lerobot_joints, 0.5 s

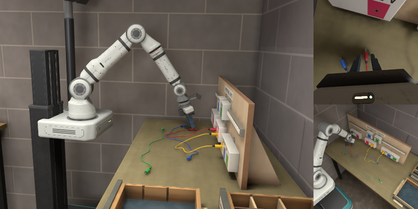R joints -16 40 106 14 15 -23, 637 176 35, 31 15 -94, 44 -90 0, 30. Torso joints 515. Base. Camera 729 -1375 476, -18 96 -21, 98 19 2
{"j1.pos": -15.7, "j2.pos": 39.8, "j3.pos": 105.7, "j4.pos": 14.0, "j5.pos": 14.8, "j6.pos": -23.2, "grip.pos": 27, "t1.pos": 514.7, "forward.pos": 0.0, "left.pos": 0.0, "turn_left.pos": 0.0}

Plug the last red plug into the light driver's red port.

{"j1.pos": -15.7, "j2.pos": 42.3, "j3.pos": 105.4, "j4.pos": 16.2, "j5.pos": 12.6, "j6.pos": -25.2, "grip.pos": 27, "t1.pos": 514.7, "forward.pos": -0.1, "left.pos": 0.0, "turn_left.pos": 0.0}
